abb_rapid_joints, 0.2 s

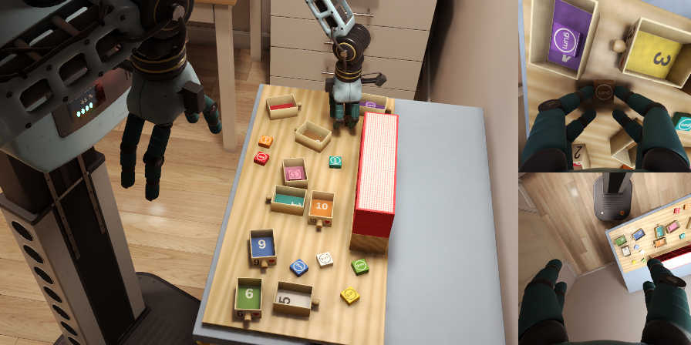R joints 131 38 -92 113 129 -98 -13, 336 -92 1312, 0 0 -100, 0 100 0, 112, tips 19 -66 131, 19 66 131, -19 66 131, -19 -66 131. L joints 64 87 -115 85 -86 39 -57, 294 551 835, 0 0 -100, 61 -80 0, 25, tips 19 20 131, 19 -22 131, -19 -20 131, -19 20 131. Torso joints 831. Base. Camera 718 -492 1873, -36 56 -74, 85 53 -1
T_ROB_R: MoveAbsJ [131.2,37.6,-92.2,112.8,129.2,-98.0,-12.5], vmax, fine, tool0;
T_ROB_R: g_MoveTo 111.7;
T_ROB_R: Set_thumb [18.6,-65.8,131.2];
T_ROB_R: Set_index [18.6,65.7,131.2];
T_ROB_R: Set_middle [-18.6,65.7,131.2];
T_ROB_R: Set_ring [-18.6,-65.7,131.2];
T_ROB_L: MoveAbsJ [63.9,87.0,-115.0,84.7,-85.5,38.9,-56.8], vmax, fine, tool0;
T_ROB_L: g_MoveTo 25.3;
T_ROB_L: Set_thumb [18.6,19.9,131.4];
T_ROB_L: Set_index [18.6,-21.6,131.1];
T_ROB_L: Set_middle [-18.6,-20.0,130.5];
T_ROB_L: Set_ring [-18.6,19.6,130.5];
Set_torso [831.3];
Set_base [0.0,0.0,0.0];

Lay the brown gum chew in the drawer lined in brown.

T_ROB_R: MoveAbsJ [131.2,37.7,-92.2,112.9,129.2,-98.0,-12.5], vmax, fine, tool0;
T_ROB_L: MoveAbsJ [65.9,91.3,-112.7,89.2,-88.3,43.1,-55.5], vmax, fine, tool0;
T_ROB_L: g_MoveTo 10.3;
T_ROB_L: Set_thumb [18.6,17.6,130.7];
T_ROB_L: Set_index [18.6,-18.0,130.0];
T_ROB_L: Set_middle [-18.6,-18.5,130.1];
T_ROB_L: Set_ring [-18.6,18.1,130.0];
Set_base [0.1,-0.1,0.0];
